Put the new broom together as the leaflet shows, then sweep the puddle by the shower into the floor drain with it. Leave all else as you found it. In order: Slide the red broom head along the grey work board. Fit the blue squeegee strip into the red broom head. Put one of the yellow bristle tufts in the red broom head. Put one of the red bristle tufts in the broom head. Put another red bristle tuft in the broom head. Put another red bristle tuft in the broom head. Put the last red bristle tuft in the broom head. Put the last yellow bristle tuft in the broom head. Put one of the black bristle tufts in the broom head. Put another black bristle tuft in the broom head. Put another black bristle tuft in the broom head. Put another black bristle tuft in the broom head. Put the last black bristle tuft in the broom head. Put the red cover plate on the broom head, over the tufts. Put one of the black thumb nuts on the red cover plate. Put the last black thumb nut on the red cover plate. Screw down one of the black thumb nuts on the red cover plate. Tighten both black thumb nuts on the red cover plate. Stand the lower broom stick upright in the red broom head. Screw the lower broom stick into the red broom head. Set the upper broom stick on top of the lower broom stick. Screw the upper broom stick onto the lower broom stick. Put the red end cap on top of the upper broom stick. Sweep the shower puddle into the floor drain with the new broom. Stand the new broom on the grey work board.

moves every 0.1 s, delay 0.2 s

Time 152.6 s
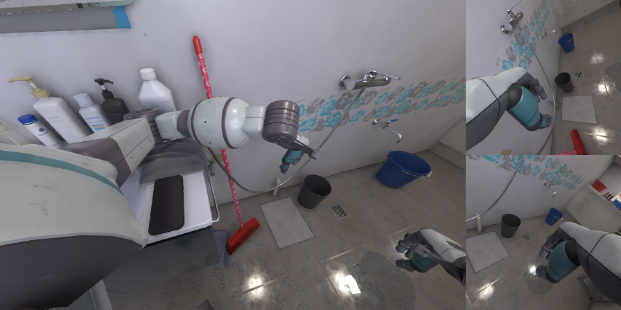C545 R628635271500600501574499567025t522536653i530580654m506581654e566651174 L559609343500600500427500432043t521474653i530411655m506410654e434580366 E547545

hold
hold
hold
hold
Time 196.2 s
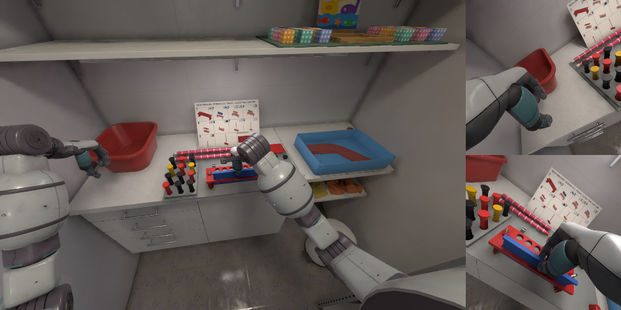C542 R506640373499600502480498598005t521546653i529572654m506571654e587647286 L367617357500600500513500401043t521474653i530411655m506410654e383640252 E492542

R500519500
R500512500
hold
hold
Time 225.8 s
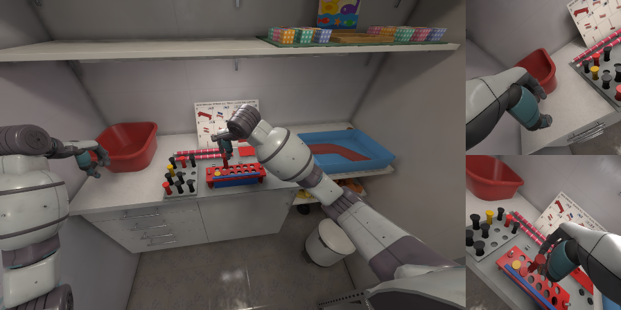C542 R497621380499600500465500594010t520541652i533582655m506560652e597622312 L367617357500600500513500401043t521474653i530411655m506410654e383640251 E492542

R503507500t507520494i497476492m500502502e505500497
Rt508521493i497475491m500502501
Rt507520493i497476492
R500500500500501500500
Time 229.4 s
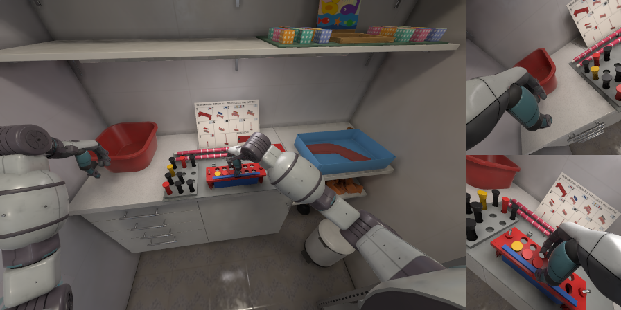C542 R502643380492600500466498594042t521528653i530592655m506587654e606631297 L367617357500600500513500401043t521474653i530411655m506410654e383640252 E492542

R495482502500498500500i500497500
R483476507500495499500
R465482513500491498500
R451492516500488498500
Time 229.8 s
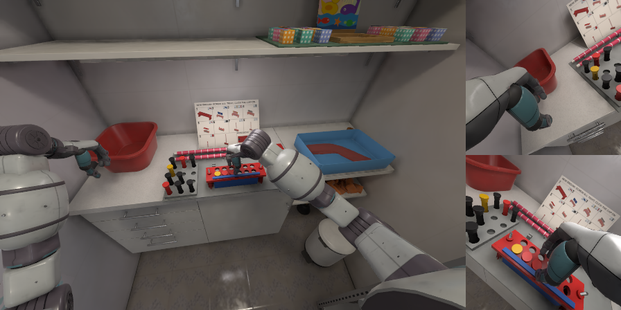C542 R500639381492600500465497593040t521528653i530588655m506588654e605630299 L367617357500600500513500401043t521474653i530411655m506410654e383640252 E492542

R445498518501487498500
R445499518501486498500e459490529
R446499518501486499500e459487528
R446499518501486499500
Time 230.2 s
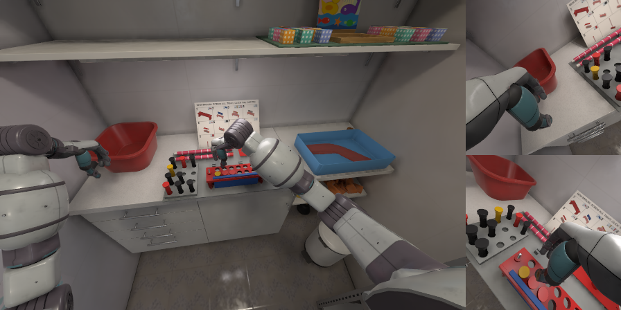C542 R482636387496600499450499586040t521528653i530588655m506588654e592627310 L367617357500600500513500401043t521474653i530411655m506410654e383640251 E492542

R446500518501486499500
R445500518501486499500
R446501519501487499500
R446503519501489499500
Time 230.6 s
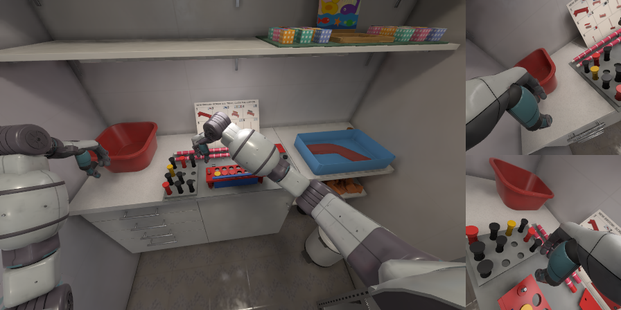C542 R460635394499600499433500575040t521528653i530588655m506588654e574621321 L367617357500600500513500401043t521474653i530411655m506410654e382640252 E492542

R447506518501493500500
R452508516501496500500
R462508513
R476505508
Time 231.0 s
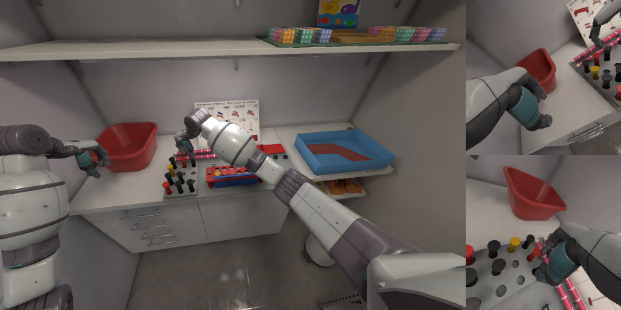C542 R438637402501600499424501565040t521528653i530588655m506588654e554614328 L367617357500600500513500401043t521474653i530411655m506410654e383640251 E492542

R490503504
hold
hold
hold
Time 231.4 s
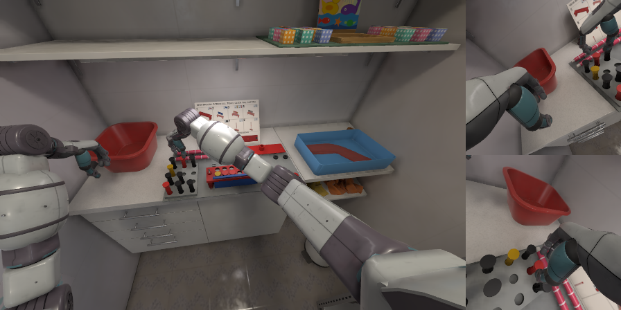C542 R430639405501600499423501564040t521528653i530588655m506588654e543611330 L367617357500600500513500401043t521474653i530411655m506410654e383640251 E492542

R500509502501500501500
R500518503
R501523502
R501519501
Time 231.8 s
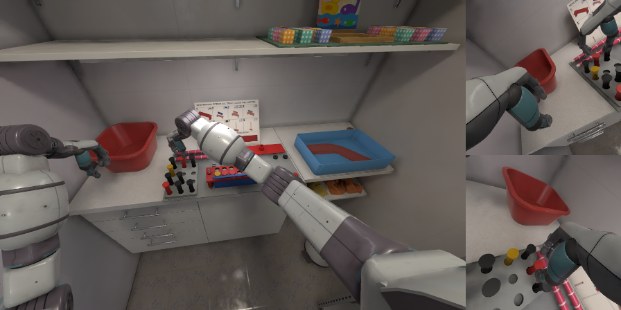C542 R430641405500600500423500564040t521528653i530588655m506588654e543612329 L367617357500600500513500401043t521474653i530411655m506410654e383640252 E492542

R501512500
hold
hold
hold
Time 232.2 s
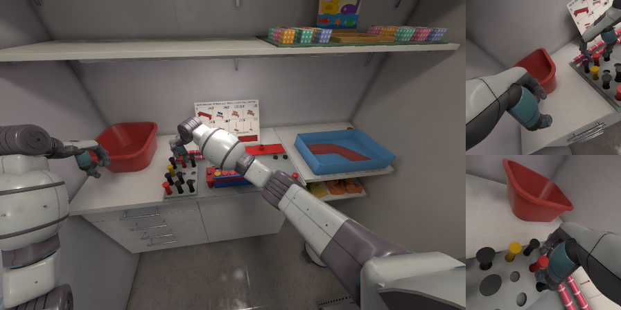C542 R430648406500600500424500564040t521528653i530588655m506588654e544615327 L367617357500600500513500401043t521474653i530411655m506410654e383640251 E492542

hold
Rt500502500i500496500m500497500
Rt500504500i500495500m500495500
Ri500495500
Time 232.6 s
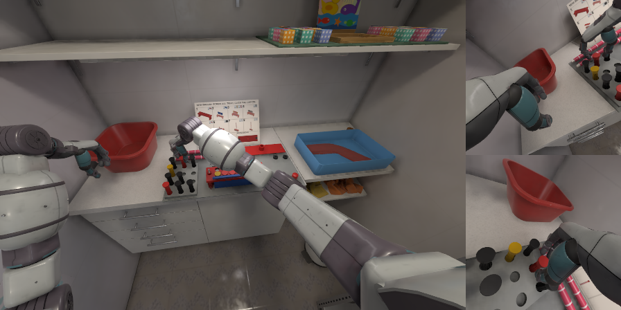C542 R430647406500600500424500564039t521528653i530587655m506587654e544615327 L367617357500600500513500401043t521474653i530411655m506410654e383640251 E492542

Rt500503500i500495500m500495500
Rt500503500i500495500m500495500
Ri500495500m500495500
Rt500503500i500494500m500495500
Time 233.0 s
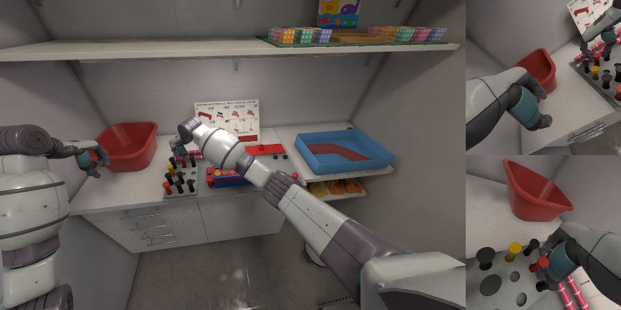C542 R430647406500600500424500564028t522532653i530580655m506581654e544615327 L367617357500600500513500401043t521474653i530411655m506410654e383640251 E492542

Rt500498500i500500499m500495500
Ri500501499m500495500
Rt500502500i500498500m500500499
Rt500509499i500493499m500500499
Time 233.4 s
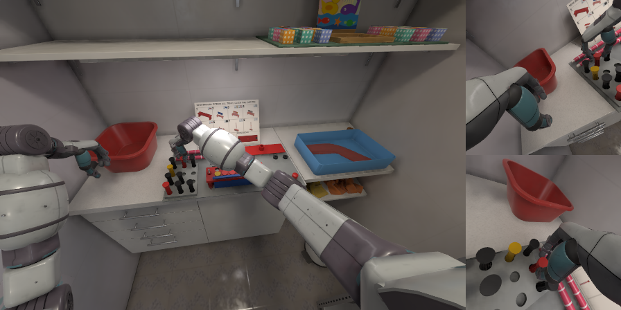C542 R430647406500600500424500564026t521531653i530578655m506576655e544615327 L367617357500600500513500401043t521474653i530411655m506410654e383640251 E492542

Rt501514498i500491498m500499499
Rm500497499
Ri499491498m500496499
hold
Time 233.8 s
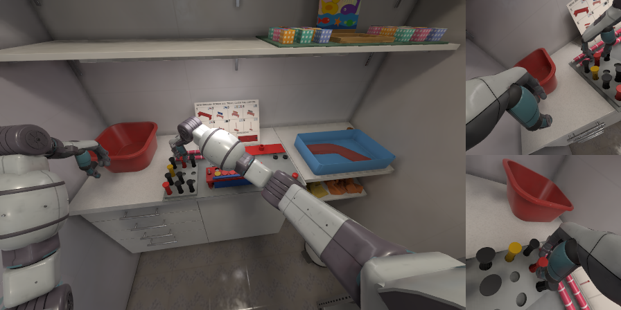C542 R430647406500600500424500564023t521533653i530577655m506576654e544615327 L367617357500600500513500401043t521474653i530411655m506410654e383640251 E492542

hold
R500494500i500491497
R500483500
R500471501
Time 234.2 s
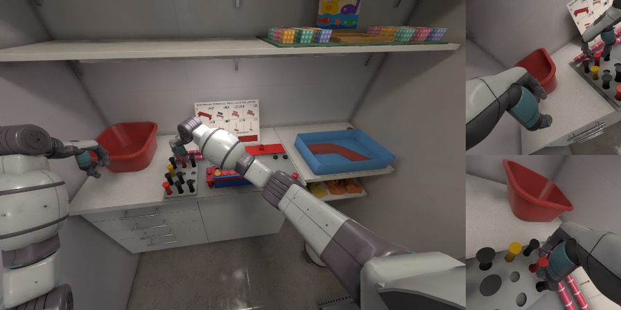C542 R430647406500600500424500564023t521533653i529577655m506575654e544615327 L367617357500600500513500401043t521474653i530411655m506410654e383640251 E492542

R500464500e501485510
R500458500e501482511
R500450500500501500500e499478513
R509452497500502500500
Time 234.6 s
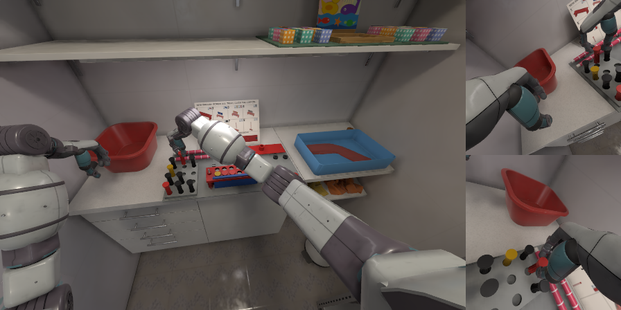C542 R430636406500600501424499565022t521533653i530577655m506575654e544612330 L367617357500600500513500401043t521474653i530411655m506410654e383640251 E492542

R526465491500505500500
R543483487499508500500t502512497
R553492485500511500500t502514497i499490497
R556497484500511500500t502515496i499489497
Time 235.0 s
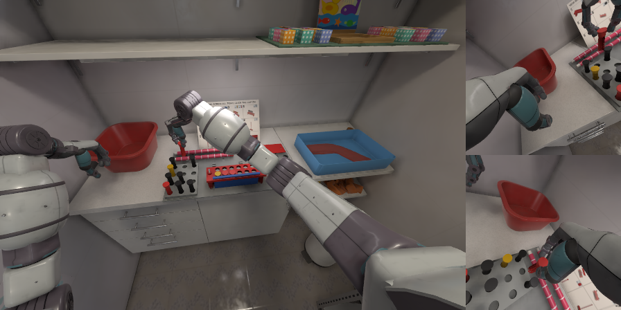C542 R437619403500600501427499568022t521533653i530577655m506575654e548606333 L367618357500600500513500401043t521474653i530411655m506410654e383640251 E492542

R555500482499511500500t503516496m500496499
R554501482499511500500
R554501482499511499500i500488496
R556501483499511499500
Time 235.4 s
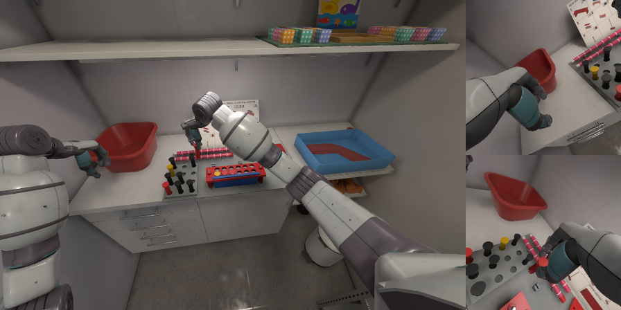C542 R458618396499600501438498578022t521534653i529577655m505575655e565612329 L367617357500600500513500401043t521474653i530411655m506410654e383640251 E492542

R556501483499511499500e545506483
R556502483499511499500
R556501483499511499500
R554502483499511499500
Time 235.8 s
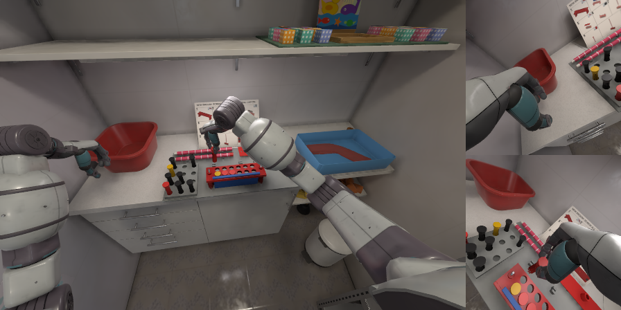C542 R483618389499600502452498588022t521534653i530577655m505575655e588617320 L367617357500600500513500401043t521474653i530411655m506410654e383640251 E492542

R554505483499510499500
R545511485499508499500
R532518490
R517518495500502500500
